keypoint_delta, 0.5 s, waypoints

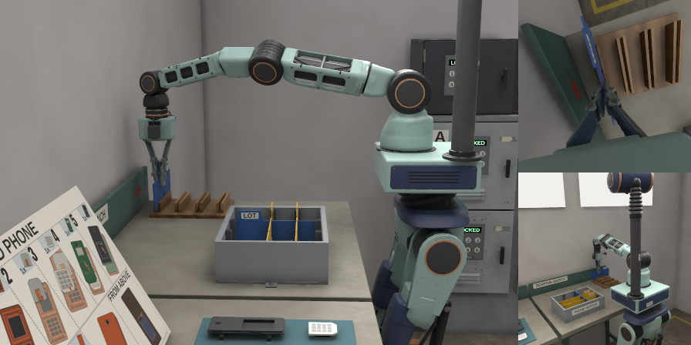R -292 417 1897, 1 100 0, 100 -1 -9, 2. Base. Camera 514, 0 21 98, 100 1 0

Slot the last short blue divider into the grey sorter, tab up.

R512407484503500500494501502 B500500500
